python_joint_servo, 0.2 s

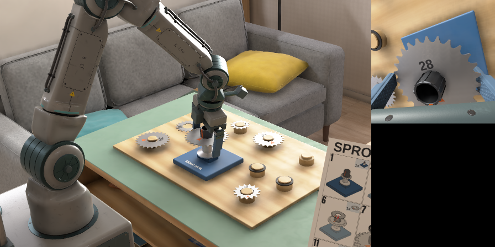R joints -3 22 -16 118 33 45 -22, 500 -16 89, 8 28 -96, -24 -92 -29, 110. Torso joints 530. Base. Camera -430 -1121 850, 55 71 -44, 77 -64 -6
arm.servo_j([-0.050, 0.378, -0.279, 2.056, 0.580, 0.791, -0.380])
arm.gripper.move(0.110)
torso.move(0.530)
base.move(0.000, 0.000, 0.000)

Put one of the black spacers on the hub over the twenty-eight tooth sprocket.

arm.servo_j([-0.030, 0.362, -0.275, 2.056, 0.594, 0.811, -0.403])
